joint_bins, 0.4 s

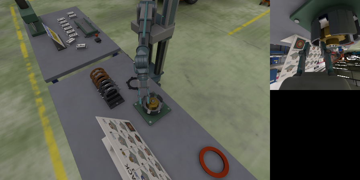R joints -49 90 133 133 10 -48 -14, 605 686 90, 35 60 -72, -86 51 0, 34. Torso joints 599. Base. Camera 862 976 735, -33 -49 -81, -82 58 -2

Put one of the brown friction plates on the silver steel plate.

143 141 117 117 157 114 132 90 128 128 128 128
